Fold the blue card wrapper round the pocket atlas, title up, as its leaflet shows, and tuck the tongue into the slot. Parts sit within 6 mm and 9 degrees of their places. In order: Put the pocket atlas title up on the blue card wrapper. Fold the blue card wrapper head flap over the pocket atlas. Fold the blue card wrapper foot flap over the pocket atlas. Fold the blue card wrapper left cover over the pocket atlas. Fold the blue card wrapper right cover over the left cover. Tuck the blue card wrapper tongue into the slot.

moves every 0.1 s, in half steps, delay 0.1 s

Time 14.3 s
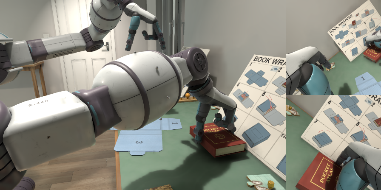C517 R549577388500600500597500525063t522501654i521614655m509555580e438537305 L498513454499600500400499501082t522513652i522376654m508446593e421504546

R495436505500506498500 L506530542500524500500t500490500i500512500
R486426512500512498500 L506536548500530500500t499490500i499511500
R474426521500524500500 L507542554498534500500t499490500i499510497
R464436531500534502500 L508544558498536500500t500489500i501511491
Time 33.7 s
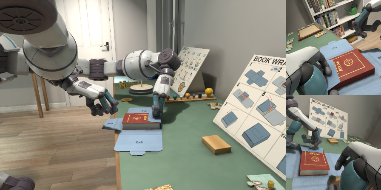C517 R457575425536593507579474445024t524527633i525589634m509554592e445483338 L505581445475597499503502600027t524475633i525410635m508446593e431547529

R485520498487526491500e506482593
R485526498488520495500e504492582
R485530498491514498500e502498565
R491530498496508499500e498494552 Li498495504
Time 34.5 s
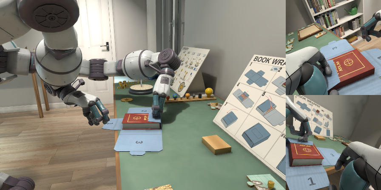C517 R452584423542590491565463434026t524526633i525590635m508555592e447481363 L505581445475597499503502600027t524475633i525410635m508446593e431547529

hold
Li498494503
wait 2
Li498494504
R504504499
R506506501
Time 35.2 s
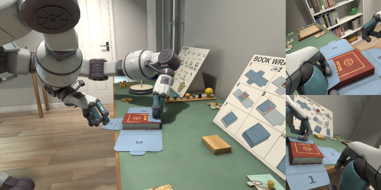C517 R452585423542590491565463434026t524526633i525590635m508555592e447481363 L505581445475597499503502600027t524475633i525409635m508446593e431547529

hold
hold
hold
R504510499497502497500
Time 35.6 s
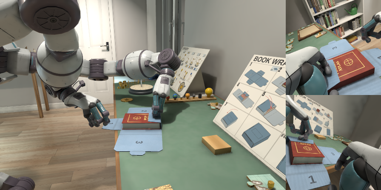C517 R452585423542590491565463434026t524526633i525590635m508555592e447482363 L505581445475597499503502600027t524475633i525409635m508446593e431547529

R504520499494502491500
R506526501491500488500
R510526500491498488500
R516522498494498491500 Li498494505
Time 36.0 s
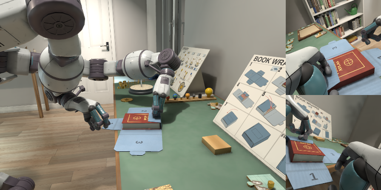C517 R453589423548587486562455436026t524526633i525590635m508555592e448484369 L505581445475597499503502600027t524475633i525409635m508446593e431547529

R524516496499498494500
R528508497500496498500
R526500498500496500500
R519490502504494499500
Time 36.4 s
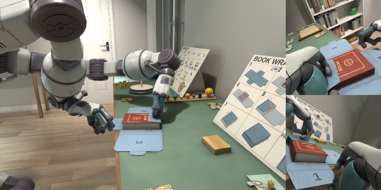C517 R458591422551585486562452438026t524526633i525590635m508555592e448486371 L505581445475597499503502600027t524475633i525410635m508446593e431547529

R511484502506492501500 L502524501
R507480502507488502500
R507476504506484501500
R510472506509482502500
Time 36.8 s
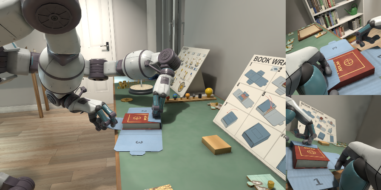C517 R460587423552585493567455441026t524526633i525590635m508555592e447481367 L505581445475597499503502600027t524475633i525410635m508446593e431547529

R513470503511480502500
R517466502511478502500e488474427
R523466503509476502500e492492407 Li498493504
R531474501507472502500e491508397
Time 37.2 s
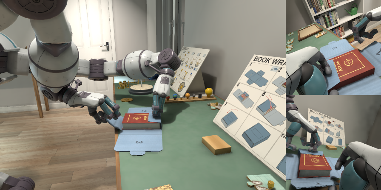C517 R462580425551586507576459449027t524525633i525590635m508555592e444474356 L505581445475597499503502600027t524475633i525409635m508446593e431547529

R539482499507470502500t501501500e488514392
R542486496509468504500e480516385
R544486495510466506500e474526370
R544488495510464506500e469538365
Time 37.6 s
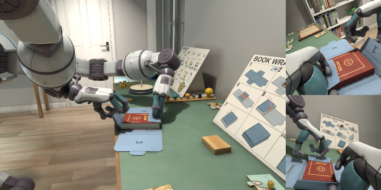C517 R469575426545587522587464466026t525526633i525590635m508555592e442476333 L505581445475597499503502600027t524475633i525409635m508446593e431547529

R544492495512464507500e464550369
R544498493513468509500e462544386
R541500492513472509500e464540410
R528502495510482506500e476530444
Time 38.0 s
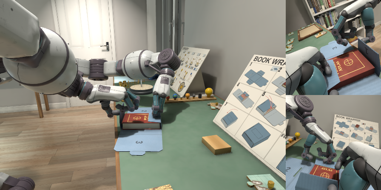C517 R477573426532587538595471486026t525526633i525590635m508555592e435484308 L505581445475597499503502600027t524475633i525409635m508446593e431547529

Rt499500500e490514478
Li498493505
hold
hold
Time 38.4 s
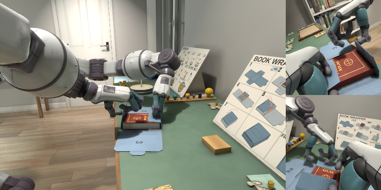C517 R479573426528586542596473490026t524526633i525590635m508555593e432487301 L505581445475597499503502600027t524475633i525409635m508446593e431547529

hold
R508502498t498496502i499503502 L502522501
R510498498500498502500t498492508i498506507 L502520501
R514494497501496504500t495486515i497508512e491510482
R517492496503496503500t496487516i497511516e490518476
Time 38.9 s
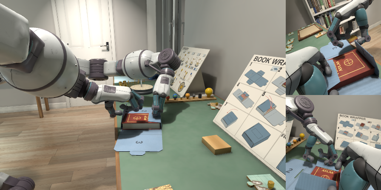C517 R479573426528586543596474490032t523522636i524593638m508555593e431487300 L505581445475597499503502600027t524475633i525409635m508446593e431547529

R519494493503496503500t495492512i499506511e490520476
R519494493503496503500i500502506e489512480
R519492493501498504500t499503502i500502502e491502488
R521494495501500504500t499504500i500503501 Li498493503
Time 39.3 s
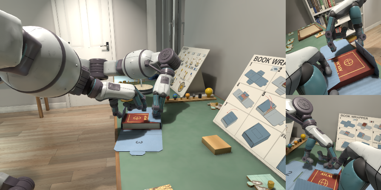C517 R482570425524586545597477493052t519507653i521603653m508555593e429490295 L505581445475597499503502600027t524475633i525409636m508446593e431546529

R523496494501500504500t500508499
R521500495501500506500t504508499
R523508494500500508500 L502520500
R526518496501500512500t503505499
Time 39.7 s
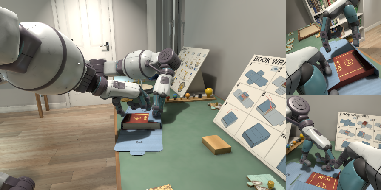C517 R486569424521586546598480493051t520509653i521606654m508555593e428489294 L505581445475597499503502600027t524475633i525409635m508446593e431547529

R524526496501500514500t502504500
R518526498501500514500t501504500 Li498494503
R512522497500500510500
R506518499t499504500
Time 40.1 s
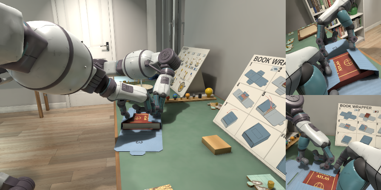C517 R489573423512588546599490493050t524510652i521606654m508555593e429489295 L505581445475597499503501600027t524475633i525409635m508446593e431547529

R502514500
R500512500t497503500
Rt497502501
Rt496502501
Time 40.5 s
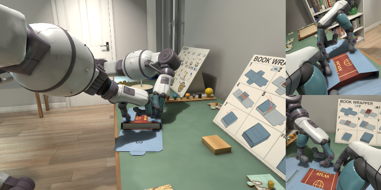C517 R489575423510588547599493493047t524513652i521606654m508555593e429490295 L505581445475597499503501600027t524475633i525409635m508446593e431547529

Rt496501500 Li498495504
Rt496500500
Rm499492498
hold
Rm500493499
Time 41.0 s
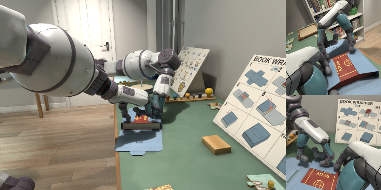C517 R489575423510588547599493493046t523513653i521606654m508553592e429490295 L505581445475597499503501600027t524475633i525409635m508446593e431547529

Rm500496502
Rm500497504
hold
hold
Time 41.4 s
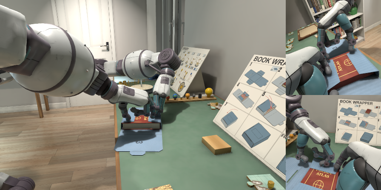C517 R489575423510588547599493493042t523513653i521606654m508545593e429490295 L505581445475597499503501600027t524475633i525409635m508446593e431547529

Rm500499500
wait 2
R504514499499500506500e501488506
R506518501499500513500e505488511
R506520501499500515500t496499500e504492509
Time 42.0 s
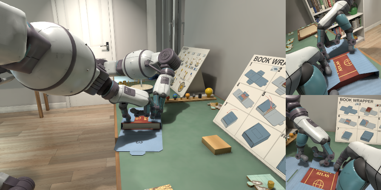C517 R489575423507588547600496492041t523514653i521606654m508543595e429489295 L505581445475597499503501600027t524475633i525409635m508446593e431547529

R504520501500500510500e504496507 L502518501
R504518499499500504500 L503504503
L502490510502498501500
L503476520502492500500
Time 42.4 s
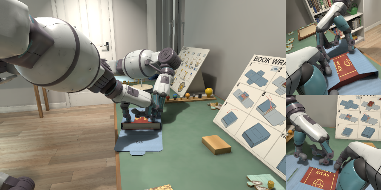C517 R490576423502588547600502492041t523513653i522605654m508543595e429486297 L505580446474597500503501600028t524475633i524407638m508446593e431546529

Rt496501500 L502468534501482496500i500501499
Ri499502500 L500474543500466492500i501504497
L499488548500452490500i501505497e440492583
L499494548499446488500i501503498e434490584
